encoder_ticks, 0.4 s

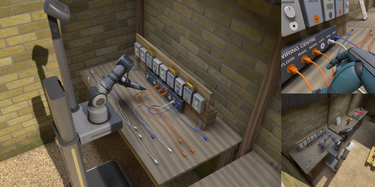R joints -4 52 44 119 69 -83 33, 472 179 99, 75 20 -63, 25 -97 0, 33, tips 12 8 105, 13 71 105, 5 36 62. Torso joints 583. Base. Camera -296 -1196 1318, 37 68 -63, 87 -49 -1
2003,2640,2550,3402,2831,1099,2428,33,12,8,105,13,71,105,5,36,62,583,0,0,2048

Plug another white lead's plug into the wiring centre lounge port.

1920,2640,2585,3544,2737,1059,2504,33,13,8,105,13,71,105,5,36,63,584,0,0,2048
